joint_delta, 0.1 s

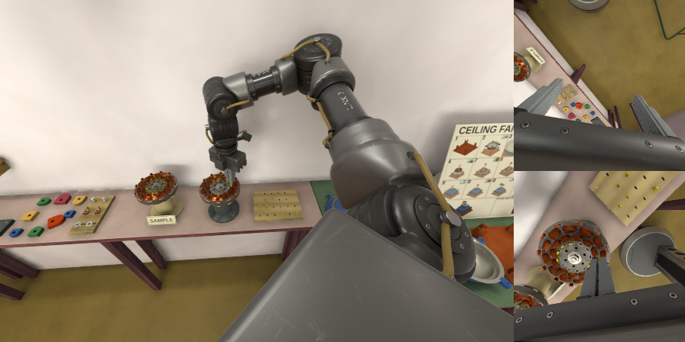R joints 110 44 -119 108 -72 9 49, 502 -338 211, 0 0 -100, -98 -22 0, 2. L joints 138 11 -137 67 -82 56 130, 583 246 498, 0 0 -100, 0 100 0, 110. Torso joints 791. Base. Head -46 43. Camera 108 -59 692, 51 -53 -68, -72 -69 0

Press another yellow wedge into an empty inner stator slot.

R468472509459511491572498 L501500502502499499502500 B500500500
